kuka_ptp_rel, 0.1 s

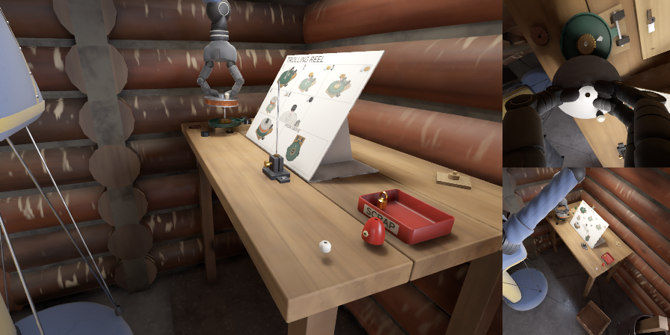R joints 122 1 -124 103 -51 25 -141, 680 142 972, -1 -1 -100, 88 -48 -1, 21, tips 0 -22 158, 15 21 161, -15 22 161. Torso joints 667. Base. Camera 404 -792 1083, 36 86 -36, 92 -38 0

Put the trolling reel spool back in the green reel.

PTP_REL {A1 -0.01, A2 -0.19, A3 -0.02, A4 -0.20, A5 -0.03, A6 0.16, A7 -0.24}
GRIP(6.1)
